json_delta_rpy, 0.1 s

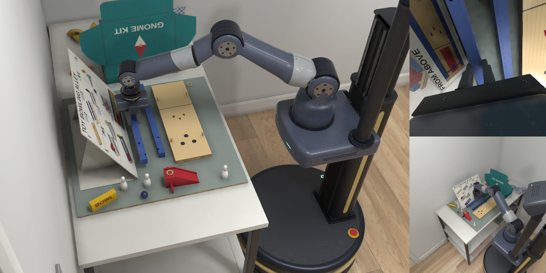R 683 -145 64, 0 -2 -100, -100 -1 0, 21. Base. Camera 824 1198 1409, -20 -65 -73, -96 27 2

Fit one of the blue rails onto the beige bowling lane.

{"arm": {"position": {"x": -8.0, "y": -1.4, "z": 17.9}, "rotation": {"roll": -0.9, "pitch": -0.3, "yaw": 0.5}, "grip": 0.00}}
